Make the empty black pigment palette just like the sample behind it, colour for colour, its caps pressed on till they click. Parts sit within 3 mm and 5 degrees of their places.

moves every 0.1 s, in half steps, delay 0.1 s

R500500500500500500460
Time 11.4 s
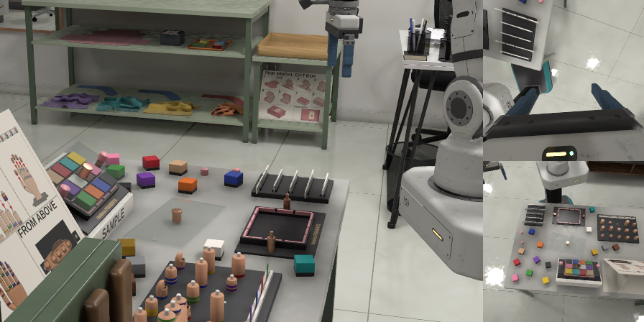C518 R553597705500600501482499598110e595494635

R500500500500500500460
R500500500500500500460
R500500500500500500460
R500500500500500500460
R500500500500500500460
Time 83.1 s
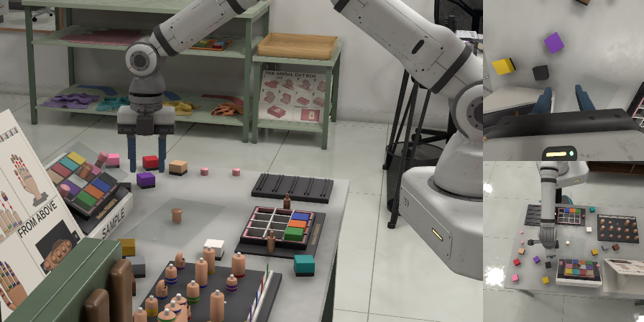C518 R449638637500600500600500505046e528532624

R454522518500496502500
R479508509
hold
hold
hold
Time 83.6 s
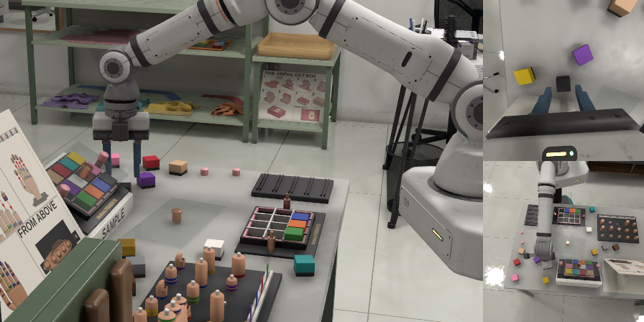C518 R438642641500600500600500509046e521545627

R498508500
R498518500
R498528500500502500500
R500530500500502500492
R500524500
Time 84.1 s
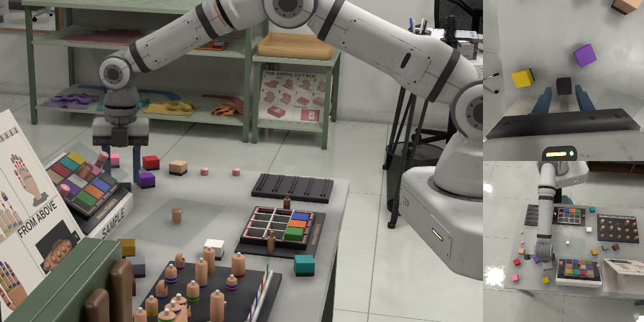C518 R437646641500600500600500508046e520546627

R500514500
hold
hold
R500500500500500500462
hold
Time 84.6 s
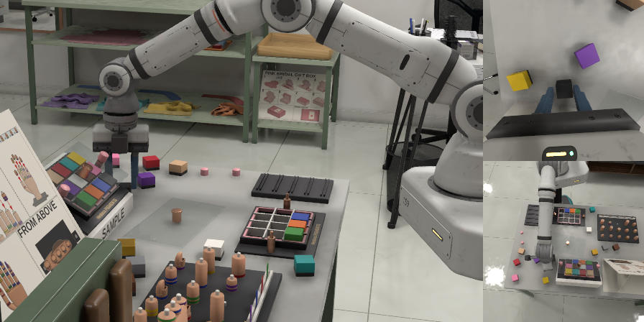C518 R437649641500600500600500508034e519548627

hold
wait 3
R500484500
R502466500
R514440496
R531428490500502500500
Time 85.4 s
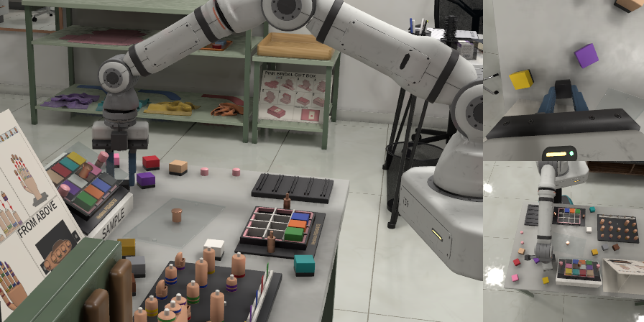C518 R437646641500600500600500508030e520547627

R558432481500504500500
R585450472500508500500
R611474465500510498500
R626488459500510498500
R632498456500510498500
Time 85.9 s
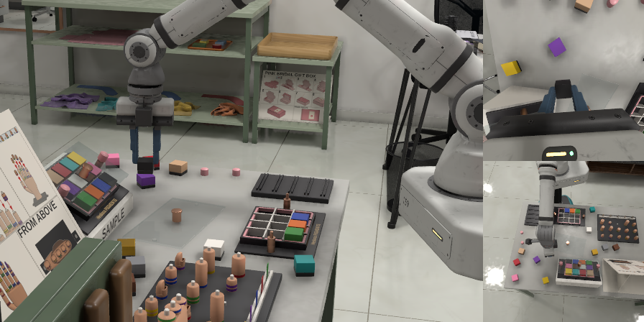C518 R453633636499600500600501503030e533526624

R634500456500510500500
R634500456500510498500
R632500456500510498500
R632500456500512498500
R632502456500512500500
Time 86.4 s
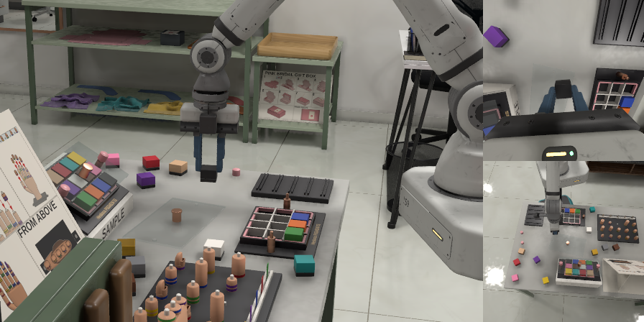C518 R486633626499600500600501495030e552508618

R634506456500512500500
R630512456500510498500
R618524462498510498500
R603532468498508498500
R574530477500506498500
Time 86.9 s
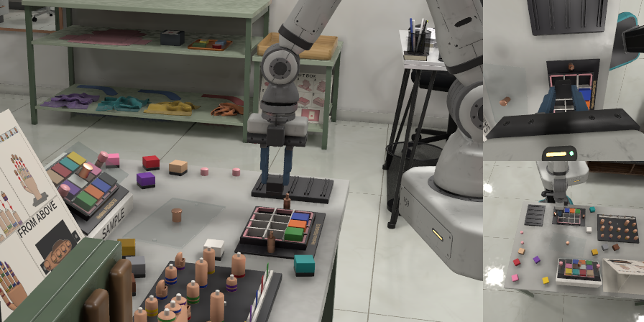C518 R519635615499600500599501485030e569498613

R546520484
R521510491500502500500
hold
hold
hold
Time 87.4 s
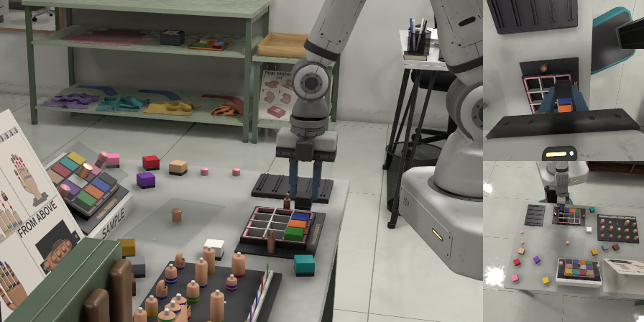C518 R530640612499600500598500482030e571497612

R500508502
R500516504
R500520504
R498514500
R498510498
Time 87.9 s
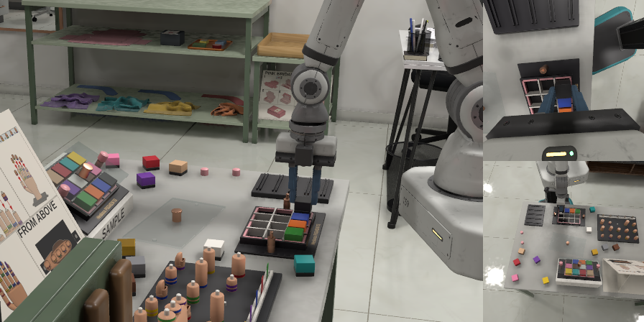C518 R530643612500600500598500482030e568498612

R496510498
R498512498
R500512500
R502514500
R502514502
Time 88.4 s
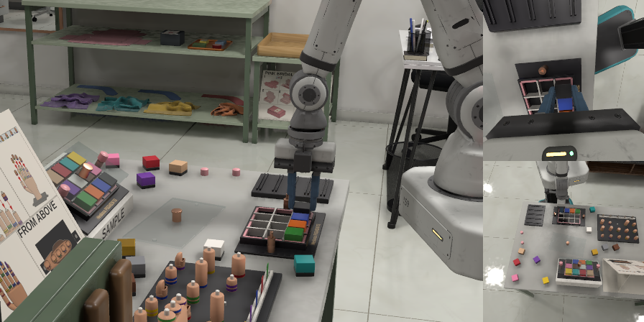C518 R530645612500600500598500482030e565500612

R500510502
R500504500
hold
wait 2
R500500500500500500510
R500500500500500500506
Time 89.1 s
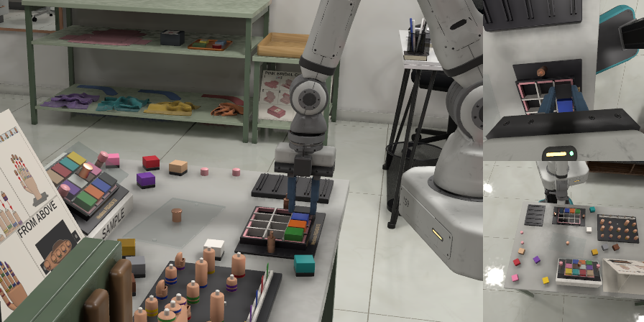C518 R530647612500600500598500482030e563501612

hold
hold
hold
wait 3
R500488500
R498476502
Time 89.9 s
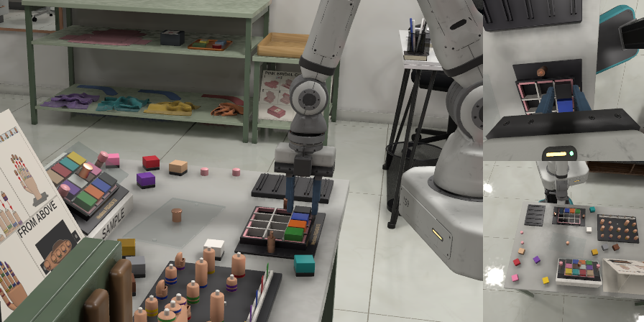C518 R530647612500600500598500482036e563501612

R487458506498504502500
R471450509496510502510
R438452517495518505500
R408466525493526507500
R379482534489534511500
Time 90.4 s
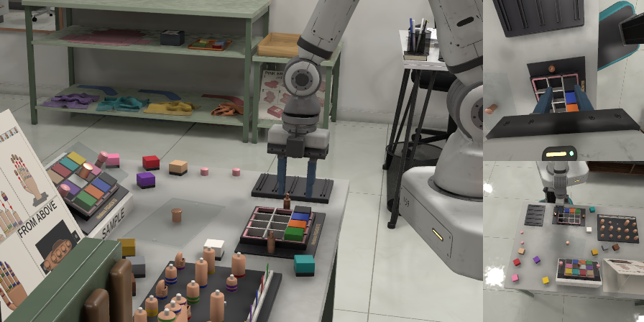C518 R524638614498600498597502476046e570498613

R366492540488540514500
R360498543486542514500
R358498543488542514500
R356500543488542514500
R356498543488542516500
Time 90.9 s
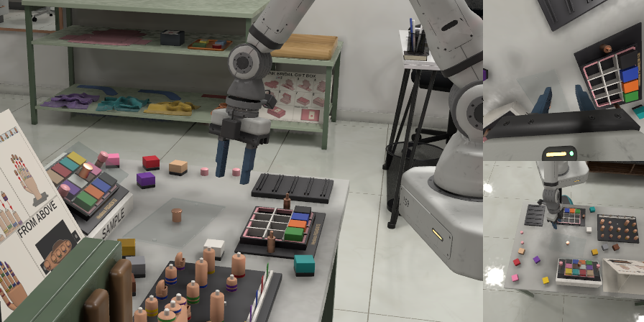C518 R491635623486599490583506445046e557505620

R356498543486542516500
R356498545488542516500
R356498545488542514500
R356500545488542514500
R356504545488542516500
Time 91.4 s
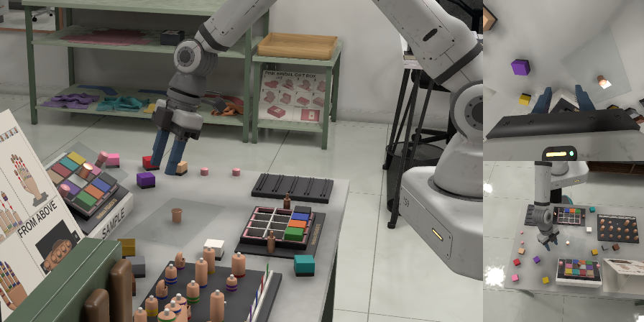C518 R455635634471595487558506418046e541518627

R358512545488542516500
R370522542488538514500
R387530535489534511500
R418528526493526509500
R450520516497516506500
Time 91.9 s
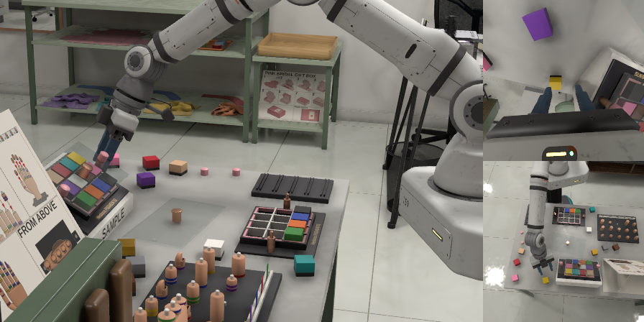C518 R423639644458590489527501404046e526539632

R477508507498508504500
hold
hold
R500500500
hold
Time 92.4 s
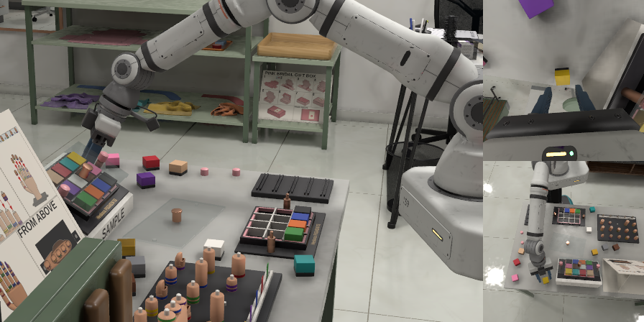C518 R416641646454589490520500402046e522545633

R500506500
R502514500
R504522500500502500500
R502528500
R502526500500502500492
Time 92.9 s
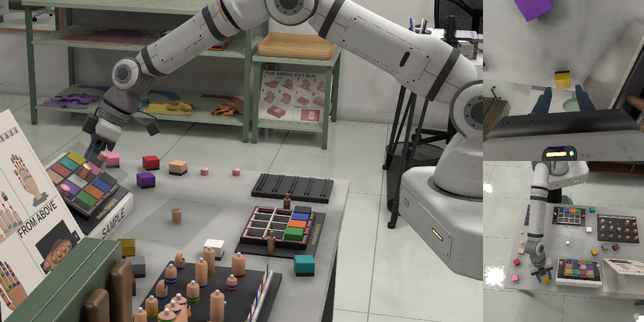C518 R416645646454588491519500402046e522546633

R500518500
R500508500
hold
hold
R500500500500500500462
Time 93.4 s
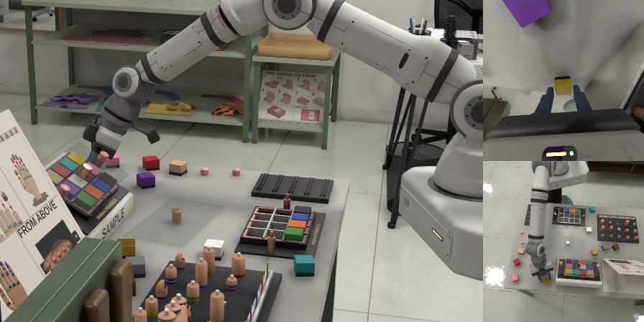C518 R416648646454588491518500402038e521548633

hold
hold
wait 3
R502484500
R504464500
R513438494500496502500
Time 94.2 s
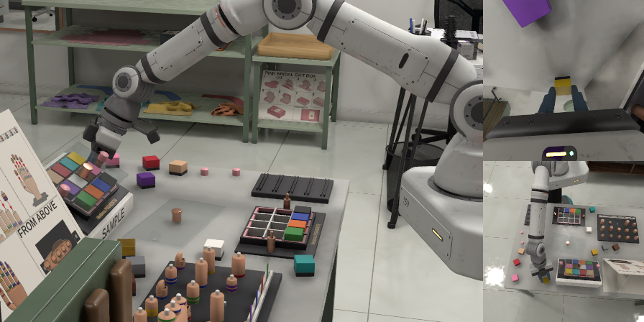C518 R416648646454588491518500402030e521548633

R529428491500488500500
R558432479500478500500
R587448470500468500500
R612472461500458500500
R628490457500452500500
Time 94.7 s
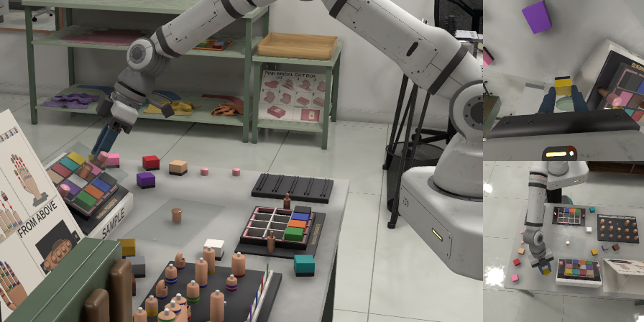C518 R426633643455588486531500405030e530532632

R636500454500450498500
R637500452498450498500
R637500452498450498500
R638502454500450500500
R638502454500448500500
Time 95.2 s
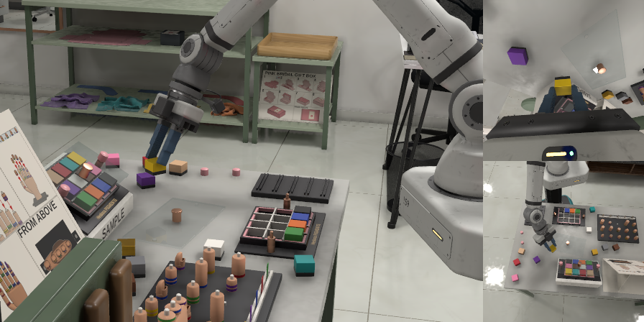C518 R459631632465588469567500425030e545515631

R639502453500448500500
R640508455500448498500
R638514458500450498500
R626526461500454498500
R609534465500460498500
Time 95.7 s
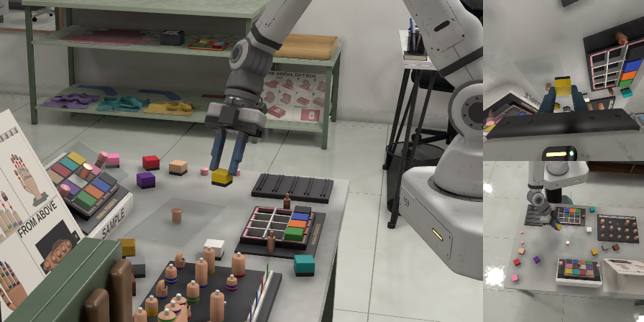C518 R494632621481588458592501460030e558506629

R580532475500470498500
R550522484500482500500
R525512493500492500500
hold
hold
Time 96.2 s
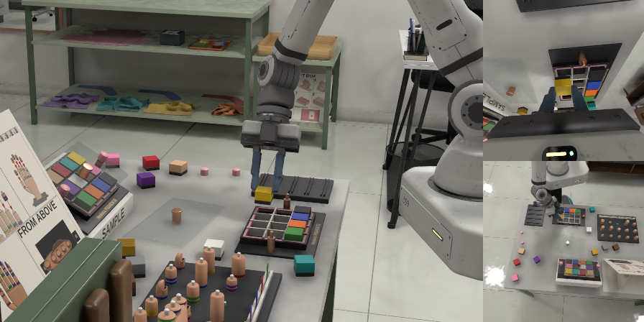C518 R512638616491588454598501481030e559505628

hold
hold
R500510502
R500522504500500498500
R500524502
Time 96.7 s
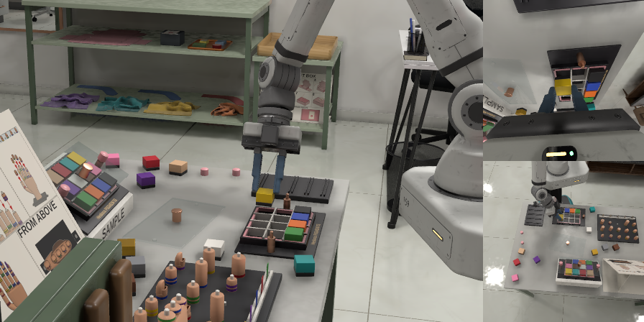C518 R512639616491589454598501482030e559505629

R500516500
R504510498
R504508498
R502512498
R500514500
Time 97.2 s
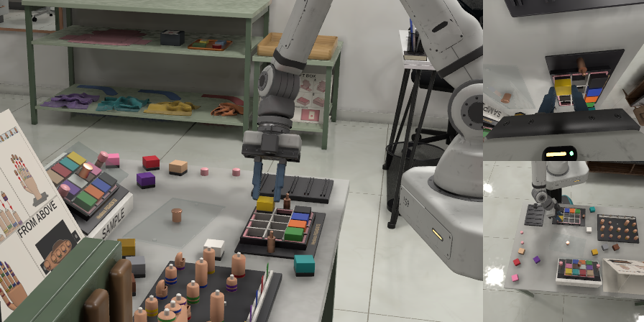C518 R512643616492589454598500482030e555507630

R500516500
R498514502
hold
R500504500
hold
R500502500
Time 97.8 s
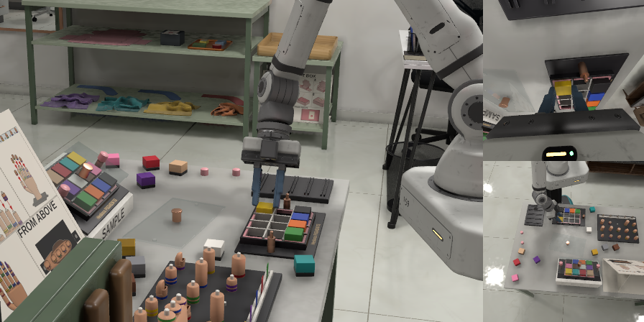C518 R512647616492589454598499482030e553509631

hold
R500502500500500500510
R500502500500500502506
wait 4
R500488500
R498476500
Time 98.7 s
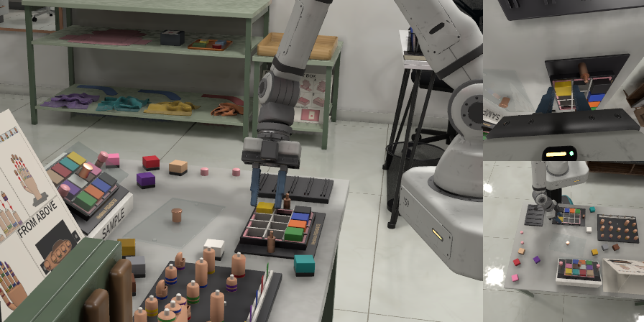C518 R512647616491589454598500482036e553510631

R491458507502496500500
R478450515506492499510
R455454531512486501500
R433468544516480502500
R412484559518472502500
